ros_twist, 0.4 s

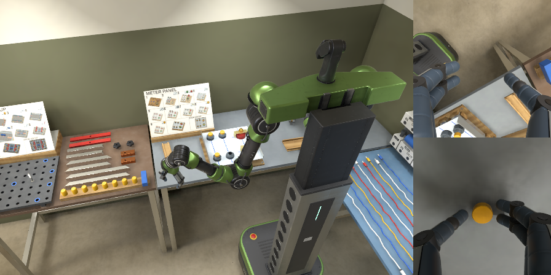R 630 -285 26, 0 0 -100, -85 52 0, 40, tips 0 -29 146, 12 28 147, -12 28 146. L 152 635 201, 0 0 -100, 67 74 0, 64, tips 0 41 145, 12 -40 146, -12 -40 146. Base. Camera -859 701 1423, 71 -18 -68, -25 -97 -2

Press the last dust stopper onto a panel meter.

right_twist: {linear: {x: 0.000, y: 0.000, z: 0.000}, angular: {x: 0.00, y: 0.00, z: 0.00}}
right_gripper: {position: 0.029}
right_thumb: {thumb_x: 0.000, thumb_y: 0.012, thumb_z: 0.000}
right_index: {index_x: 0.000, index_y: -0.012, index_z: 0.000}
right_middle: {middle_x: 0.000, middle_y: -0.025, middle_z: 0.000}
left_twist: {linear: {x: 0.000, y: 0.000, z: 0.000}, angular: {x: 0.00, y: 0.00, z: 0.00}}
left_gripper: {position: 0.064}
left_thumb: {thumb_x: 0.000, thumb_y: 0.000, thumb_z: 0.000}
left_index: {index_x: 0.000, index_y: 0.000, index_z: 0.000}
left_middle: {middle_x: 0.000, middle_y: 0.000, middle_z: 0.000}
cmd_vel: {linear: {x: 0.000, y: 0.000}, angular: {z: 0.000}}
